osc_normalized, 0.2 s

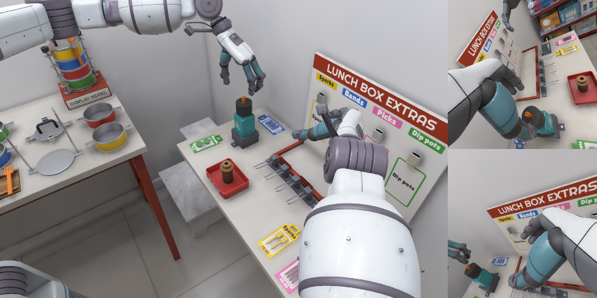R 738 82 1086, -11 81 -57, 99 14 0, 84, tips 21 6 153, 30 110 155, 6 110 155. L 683 411 1040, 0 0 -100, -50 87 0, 84, tips 22 -5 153, 30 -110 155, 6 -110 154. Base. Camera 349 -366 1576, 23 68 -70, 92 -38 -7

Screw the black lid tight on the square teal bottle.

[0.000, 0.000, 0.000, 0.000, 0.000, 0.000, -0.41, 0.000, 0.000, 0.000, 0.000, 0.000, 0.000, 0.000, 0.000, 0.000, -0.229, -0.019, 0.107, 0.006, 0.008, 0.168, -0.42, 0.000, 0.000, 0.000, 0.000, 0.000, 0.000, 0.000, 0.000, 0.000, 0.000, 0.000, 0.000]
